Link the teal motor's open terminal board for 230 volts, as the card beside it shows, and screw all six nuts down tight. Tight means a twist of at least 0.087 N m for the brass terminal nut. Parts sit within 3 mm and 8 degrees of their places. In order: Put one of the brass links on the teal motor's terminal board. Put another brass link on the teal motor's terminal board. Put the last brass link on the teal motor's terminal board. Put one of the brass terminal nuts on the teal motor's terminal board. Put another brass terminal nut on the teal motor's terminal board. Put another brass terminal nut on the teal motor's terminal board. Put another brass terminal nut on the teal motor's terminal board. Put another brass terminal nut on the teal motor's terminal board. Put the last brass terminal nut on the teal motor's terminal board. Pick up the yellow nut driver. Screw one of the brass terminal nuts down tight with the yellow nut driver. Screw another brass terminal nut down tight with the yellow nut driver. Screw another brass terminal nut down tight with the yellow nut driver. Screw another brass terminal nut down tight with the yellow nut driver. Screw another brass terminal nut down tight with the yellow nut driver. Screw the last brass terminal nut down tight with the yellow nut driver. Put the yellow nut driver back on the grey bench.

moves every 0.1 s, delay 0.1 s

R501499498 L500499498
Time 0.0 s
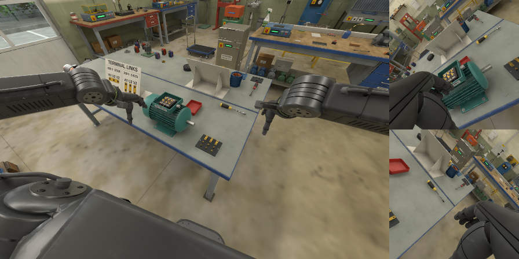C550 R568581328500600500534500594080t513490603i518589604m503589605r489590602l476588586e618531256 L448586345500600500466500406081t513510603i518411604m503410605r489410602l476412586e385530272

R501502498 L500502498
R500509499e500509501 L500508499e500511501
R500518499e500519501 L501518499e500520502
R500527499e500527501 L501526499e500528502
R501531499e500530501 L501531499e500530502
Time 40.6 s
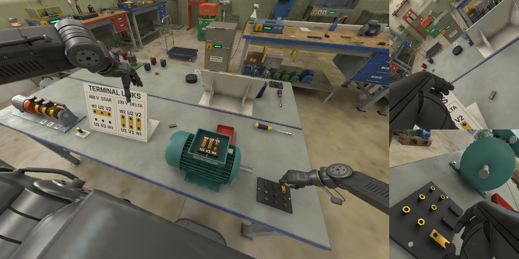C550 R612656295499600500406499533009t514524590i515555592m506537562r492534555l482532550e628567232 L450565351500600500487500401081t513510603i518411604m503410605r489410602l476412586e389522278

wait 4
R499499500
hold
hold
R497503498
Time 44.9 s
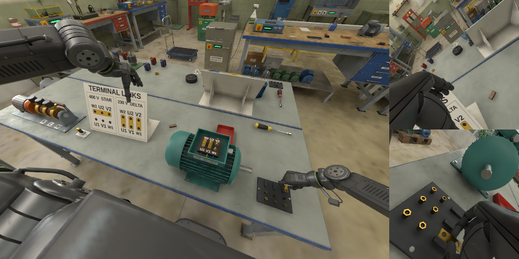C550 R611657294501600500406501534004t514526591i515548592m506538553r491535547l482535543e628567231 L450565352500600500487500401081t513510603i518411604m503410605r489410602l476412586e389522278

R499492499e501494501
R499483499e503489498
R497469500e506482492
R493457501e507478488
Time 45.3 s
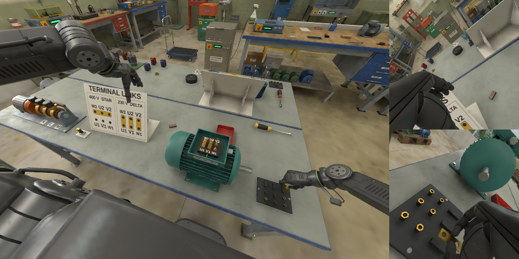C550 R611655294500600500406500534004t514526591i515548592m506538553r491535547l482535543e629566231 L450565352500600500487500401081t513510603i518411604m503410605r489410602l476412586e389522278

R487446504500501501500e507476486
R480440506e505476487
R473440508e504476491
R466441510
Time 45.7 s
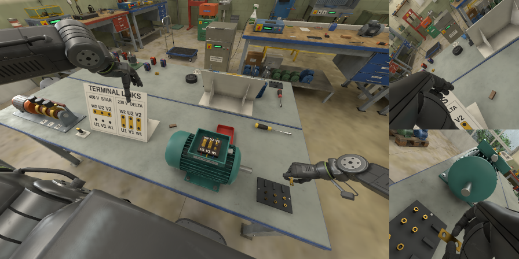C550 R606636296500600500406500535004t514526591i515548592m506538553r491535547l482535543e631558226 L450565352500600500487500401081t513510603i518411604m503410605r489410602l476412586e389522278

R460446513500501500500
R455450514
R450455516
R447460517
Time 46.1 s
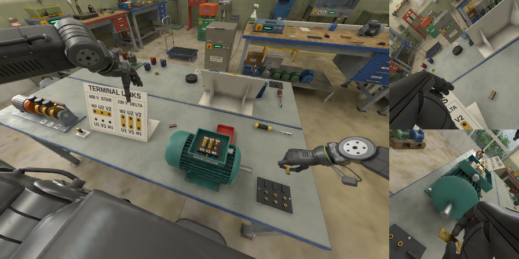C550 R594619300501600500407501536004t514526591i515548592m506538553r491535547l482535543e632550226 L450565352500600500487500401081t513510603i518411604m503410605r489410602l476412586e389522278

R443465518500501501500e493482531
R441469519
R439474519
R437479519
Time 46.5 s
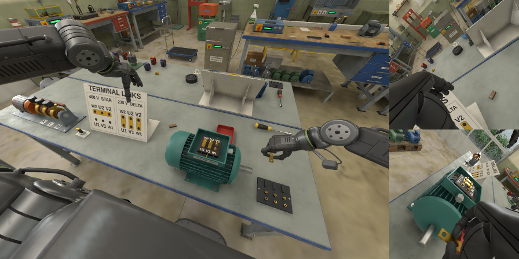C550 R573605307501600500407501537004t514526591i515548592m506538553r491535547l482535543e630545236 L450565352500600500487500401081t513510603i518411604m503410605r489410602l476412586e389522278

R436485520500501501500e478486548
R435490520e473485550
R435496521e468487551
R436502520
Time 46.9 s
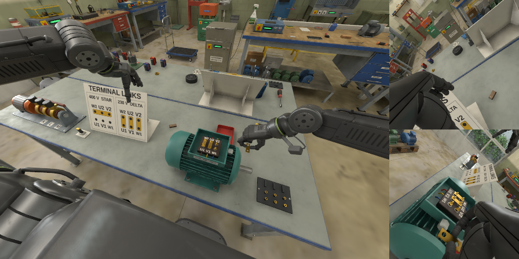C550 R551600314501600499407501537004t514526591i515548592m506538553r491535547l482535543e623540252 L450565351500600500487500401081t513510603i518411604m503410605r489410602l476412586e389522278

R443509518501501501500
R452514515
R465515510
R477514506
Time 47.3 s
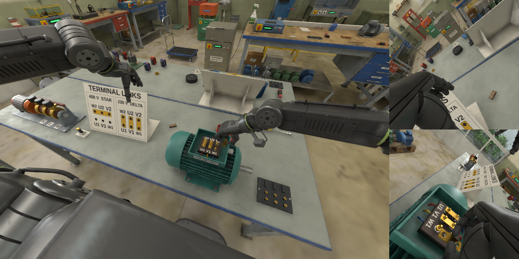C550 R534602320500600499407501538004t514526591i515548592m506538553r491535547l482535543e611538268 L450565351500600500487500401081t513510603i518411604m503410605r489410602l476412586e390522278

R487511503e487502512
R493509502501501501500e491501508
Re494500505
hold
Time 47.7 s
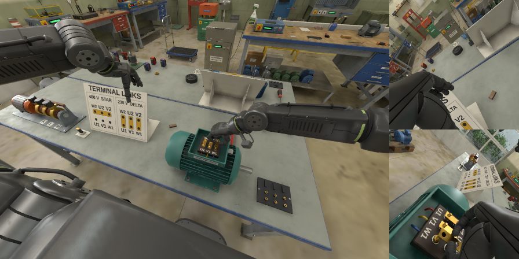C550 R527607322500600500408500538004t514526591i515548592m506538553r491535547l482535543e606539273 L450565351500600500487500401081t513510603i518411604m503410605r489410602l476412586e390522278

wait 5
R501500498
hold
hold
R501499498
hold
hold
R501501498
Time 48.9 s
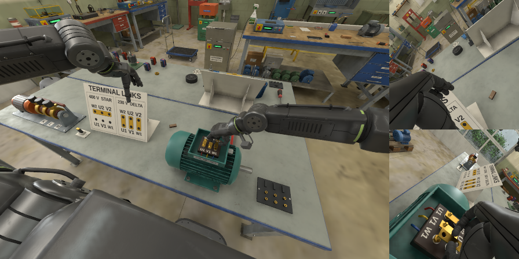C550 R527608323499600500408499539004t514526591i515548592m506538553r491535547l482535543e605539273 L450565351500600500487500401081t513510603i518411604m503410605r489410602l476412586e390522278

R501503498
R501504498
R501504499
R500503499
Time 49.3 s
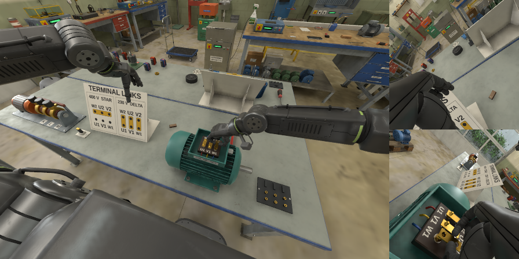C550 R527609322499600500408499539004t514526591i515548592m506538553r491535547l482535543e605539273 L450565351500600500487500401081t513510603i518411604m503410605r489410602l476412586e390522278

R500503499
hold
R501501498
hold
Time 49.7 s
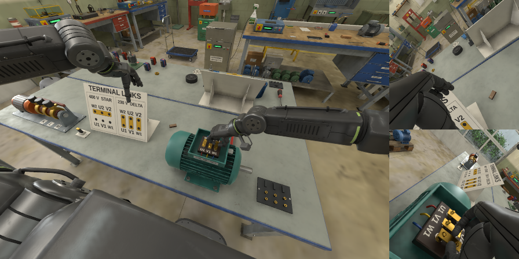C550 R527610323499600500408499539004t514526591i515548592m506538553r491535547l482535543e605540273 L450565351500600500487500401081t513510603i518411604m503410605r489410602l476412586e390522278

hold
R501501499
R501502499
R501503498
R501503498
